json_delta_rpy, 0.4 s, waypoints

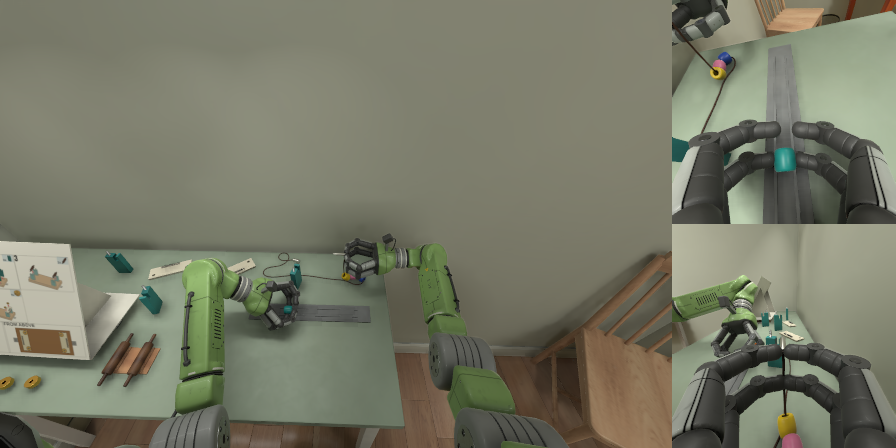R 610 -3 103, -1 100 -3, 100 1 0, 1, tips 19 -9 131, 18 8 131, -18 6 131, -18 -6 131. L 489 127 23, 8 -74 -67, -98 6 -19, 10, tips 18 15 128, 18 -11 127, -18 -16 129, -18 19 130. Base. Camera 118 3 662, 76 2 -65, 3 -100 0

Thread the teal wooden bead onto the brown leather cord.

{"right": {"position": {"x": -0.6, "y": 0.5, "z": -0.1}, "rotation": {"roll": -0.4, "pitch": 0.4, "yaw": 0.1}, "grip": 0.00, "thumb": {"thumb_x": 0.0, "thumb_y": 8.1, "thumb_z": -5.3}, "index": {"index_x": 0.0, "index_y": -12.6, "index_z": -7.5}, "middle": {"middle_x": 0.0, "middle_y": -13.0, "middle_z": -8.1}, "ring": {"ring_x": 0.0, "ring_y": 13.0, "ring_z": -8.1}}, "left": {"position": {"x": -0.1, "y": 0.1, "z": 1.1}, "grip": 0.03, "thumb": {"thumb_x": 0.0, "thumb_y": -1.5, "thumb_z": 0.6}, "index": {"index_x": 0.0, "index_y": -0.2, "index_z": 0.9}, "middle": {"middle_x": 0.0, "middle_y": 4.5, "middle_z": -0.9}, "ring": {"ring_x": 0.0, "ring_y": -7.5, "ring_z": -2.4}}, "base": {"forward": 0.1, "left": -0.2, "turn_left": 0.0}}
